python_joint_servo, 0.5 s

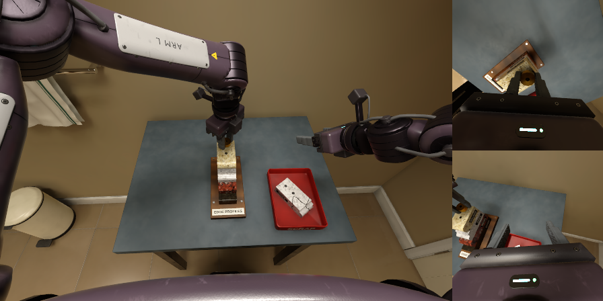R joints 132 91 -136 134 -45 -19 -74, 487 -262 212, 67 23 -71, 31 -95 0, 78. L joints 118 -4 -132 80 -51 34 -136, 523 -17 151, 0 0 -100, 75 -66 0, 29. Torso joints 830. Base. Head -2 53. Camera 130 -4 633, 60 -2 -80, -4 -100 0
right.servo_j([2.307, 1.587, -2.365, 2.338, -0.784, -0.338, -1.289])
right.gripper.move(0.078)
left.servo_j([2.063, -0.063, -2.302, 1.398, -0.885, 0.602, -2.378])
left.gripper.move(0.029)
torso.move(0.830)
base.move(0.000, 0.000, 0.000)
head.move(-0.036, 0.925)

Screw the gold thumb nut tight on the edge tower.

right.servo_j([2.308, 1.589, -2.365, 2.339, -0.785, -0.338, -1.289])
left.servo_j([2.111, -0.095, -2.376, 1.423, -0.776, 0.642, -2.699])
left.gripper.move(0.000)
